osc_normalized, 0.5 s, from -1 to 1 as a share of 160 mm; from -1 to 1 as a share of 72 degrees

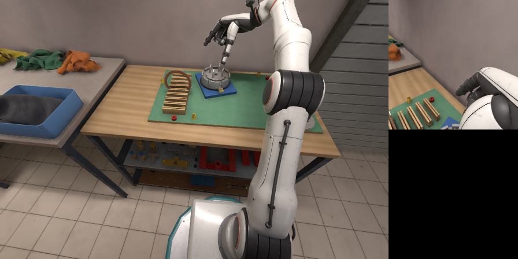R 768 136 971, -20 47 -86, 85 53 9, 99, tips 21 -16 175, 21 148 176, 9 62 105, -14 57 94, -30 55 85. Base. Head 5 52. Camera 18 163 1313, 62 6 -78, 9 -100 0

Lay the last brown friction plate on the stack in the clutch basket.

[-0.267, 0.406, -0.054, -0.235, -0.373, 0.230, -0.46, 0.000, 0.000, 0.000, 0.000, 0.000, 0.000, 0.000, 0.000, 0.000, 0.000, 0.000, 0.000, 0.000, 0.000, 0.000, 0.000, 0.000, 0.000, 0.000, 0.000]
